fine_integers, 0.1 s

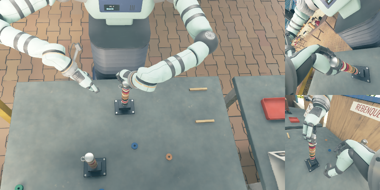R 435 -123 273, -23 41 -88, 88 48 0, 28, tips 13 11 90, 13 67 92, 5 37 63. L 432 6 262, 0 0 -100, 73 69 0, 33, tips 12 -17 104, 20 -62 105, 5 -62 105. Base. Camera 899 -55 1142, -42 13 -90, 9 99 10
43475,-12265,27257,-13782,-23211,-3445,2815,1255,1131,9036,1301,6734,9172,526,3677,6250,43240,622,26231,-12420,-28848,42,3268,1159,-1700,10448,2041,-6222,10533,512,-6235,10494,0,0,0

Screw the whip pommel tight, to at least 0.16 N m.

43467,-12234,27266,-13790,-23217,-3428,2887,1245,1115,9028,1310,6699,9174,527,3706,6227,43247,718,26188,-8547,-30213,35,3611,1201,-1574,10439,2012,-6389,10517,510,-6393,10481,9,-13,0
